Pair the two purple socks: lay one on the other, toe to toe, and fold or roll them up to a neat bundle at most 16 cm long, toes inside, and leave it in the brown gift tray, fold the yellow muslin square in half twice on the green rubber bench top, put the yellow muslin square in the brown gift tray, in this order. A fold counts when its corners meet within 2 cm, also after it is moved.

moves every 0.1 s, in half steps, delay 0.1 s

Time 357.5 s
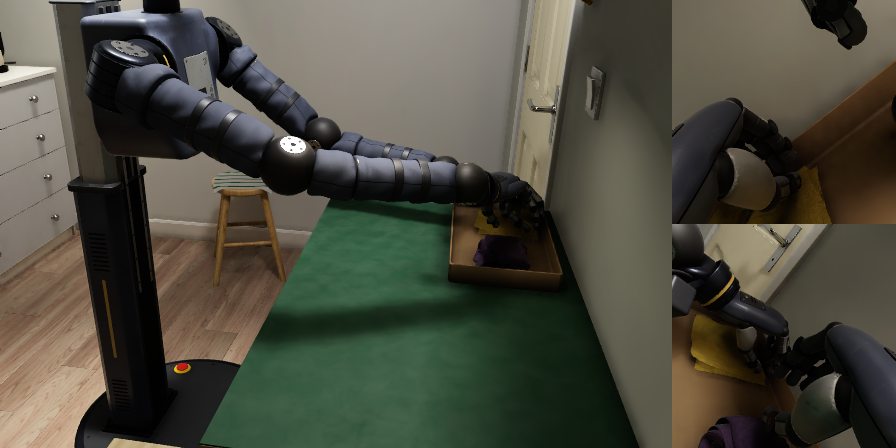C523 R584615540532586539554450568030t515524624i521569625m504569625r487570621l473572609e482574487 L608630564557579477427561531007t515464624i521442625m504442625r487442622l473440610e492596616

L485456510502516506500t500499500
L472460515504526510500t499500500
L466474517506528510500
L464490518506528510500t500503500i500497500m500497500r500497500l500497500
L464494518505530508500e517456572
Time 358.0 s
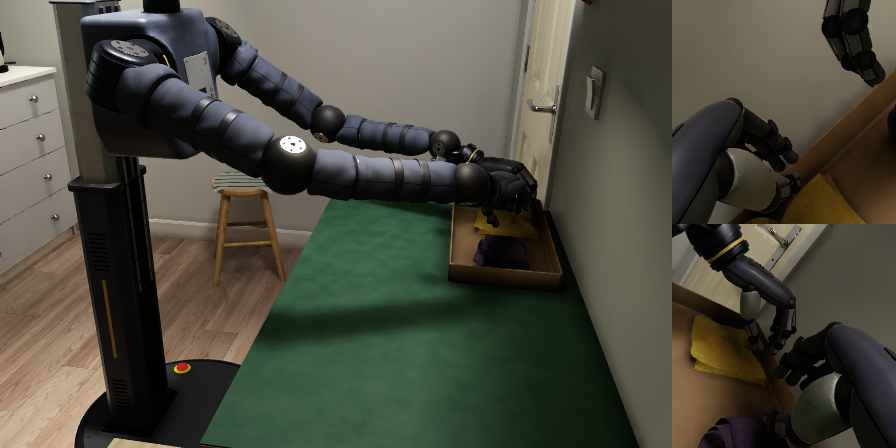C523 R584615540532586539554450568030t515524624i521569625m504569625r487570621l473572609e482574487 L602621567546584471430555546007t515465624i521442625m504442625r487442622l473440610e496592633

L465494520504530507500t500504500i500496500m500496500r500496500l500496500e512460564
L463496521504530507500t500505500i500495500m500495500r500495500l500495500
L461496520504532507500
L459494521503534505500t500507500i500493500m500493500r500493500l500493499
L460496519502532503500
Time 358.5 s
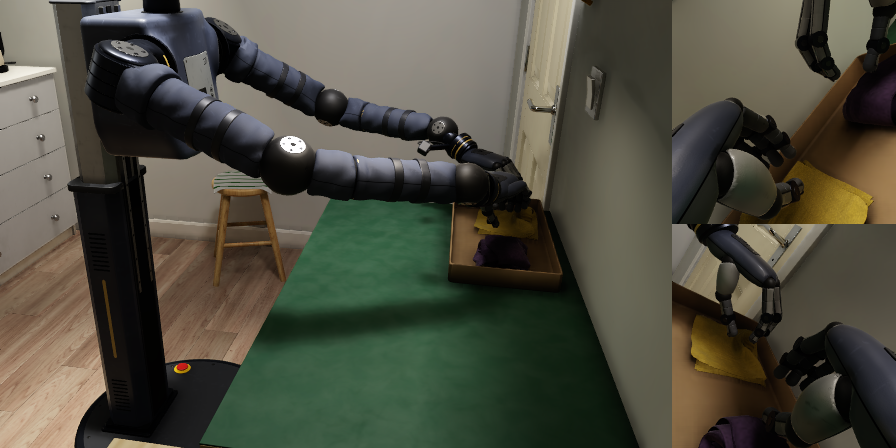C523 R584615540532586539554450568030t515524624i521569625m504569625r487570621l473572609e482574487 L592620572532588464443548567021t515471624i521435625m504435625r487435622l473433610e498585648

L474498512501522502500
Ll500499500
hold
hold
R499502503504500488500
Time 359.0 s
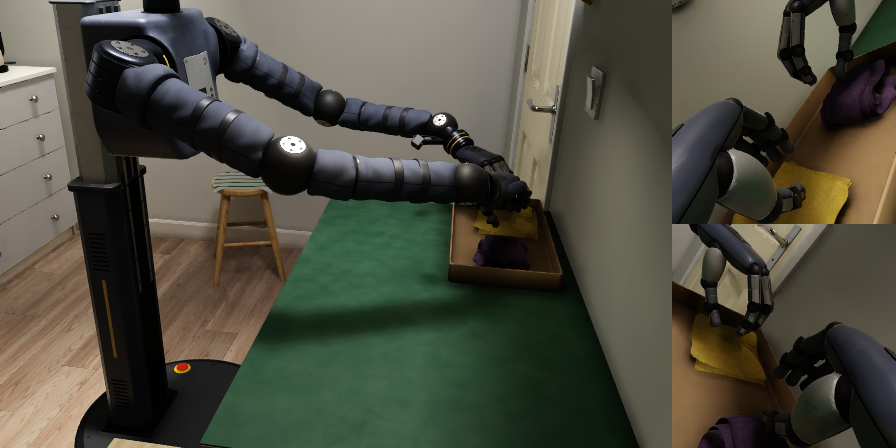C523 R584615540532586539554450568030t515524624i521569625m504569625r487570621l473572609e482574487 L587620574526588461452547574030t515476624i521431625m504431625r487430622l473428609e496586650

R500506504510502475500
R499510503513502468500
R500508500512502466500
R501508502512502466500e479546516
R500508504511502469500e483540522
